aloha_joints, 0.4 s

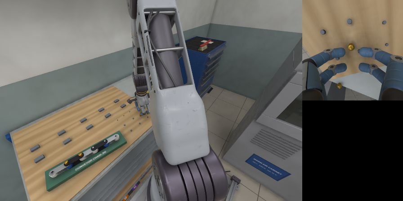R joints 32 38 119 0 23 -14, 656 -255 33, 0 0 -100, 95 -31 0, 25, tips 18 -21 131, 18 21 131, -18 20 130, -18 -21 131. Torso joints 464. Base. Camera 242 127 604, 51 -57 -65, -74 -67 0
[0.565, 0.656, 2.085, -0.004, 0.397, -0.245, 0.20, 0.018, -0.021, 0.131, 0.018, 0.021, 0.131, -0.018, 0.020, 0.130, -0.018, -0.021, 0.131, 0.464, 0.000, 0.000, 0.000]

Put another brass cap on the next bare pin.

[0.565, 0.673, 2.086, -0.008, 0.377, -0.242, 0.20, 0.018, -0.020, 0.131, 0.018, 0.020, 0.131, -0.018, 0.020, 0.131, -0.018, -0.021, 0.131, 0.464, 0.000, 0.000, 0.000]
